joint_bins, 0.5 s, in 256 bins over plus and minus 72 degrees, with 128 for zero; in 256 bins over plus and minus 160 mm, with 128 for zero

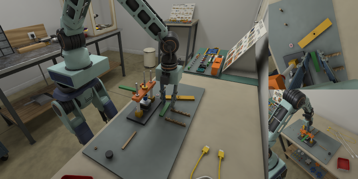R joints 15 42 27 103 -20 40 -69, 525 68 41, 0 9 -100, 100 -1 0, 32. Torso joints 399. Base. Camera 714 -480 475, -48 70 -53, 85 53 -7

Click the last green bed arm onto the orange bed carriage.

128 128 128 128 128 128 128 2 128 128 128 128
